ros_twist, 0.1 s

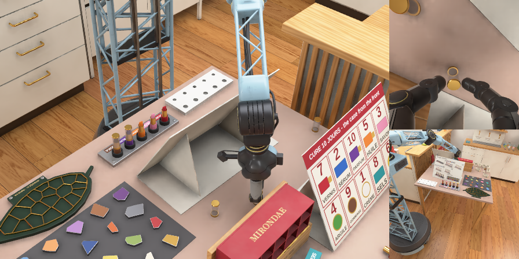R 891 -357 901, 7 12 -99, -57 82 6, 26, tips 0 -26 176, 30 125 156, 0 23 178, -30 125 156. Base. Camera 1425 -1145 1982, -52 52 -68, 69 72 2

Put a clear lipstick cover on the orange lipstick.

twist: {linear: {x: 0.000, y: 0.000, z: 0.000}, angular: {x: 0.00, y: 0.00, z: 0.00}}
gripper: {position: 0.021}
thumb: {thumb_x: 0.000, thumb_y: 0.000, thumb_z: 0.000}
index: {index_x: 0.000, index_y: -0.026, index_z: 0.021}
middle: {middle_x: 0.000, middle_y: -0.009, middle_z: -0.014}
ring: {ring_x: 0.000, ring_y: -0.032, ring_z: 0.030}
cmd_vel: {linear: {x: 0.000, y: 0.000}, angular: {z: 0.00}}
